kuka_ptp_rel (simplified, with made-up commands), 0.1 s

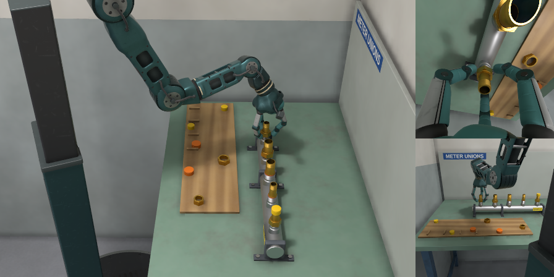R joints -1 18 86 -23 -72 -144, 536 -29 931, -1 0 -100, -83 55 1, 37, tips 0 -27 153, 24 14 153, -23 13 153. Torso joints 811. Base. Camera -158 -1288 1960, 29 75 -60, 93 -36 0

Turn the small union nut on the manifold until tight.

PTP_REL {A1 0.69, A2 -0.25, A3 0.37, A4 2.91, A5 0.88, A6 -4.60}
GRIP(23.9)
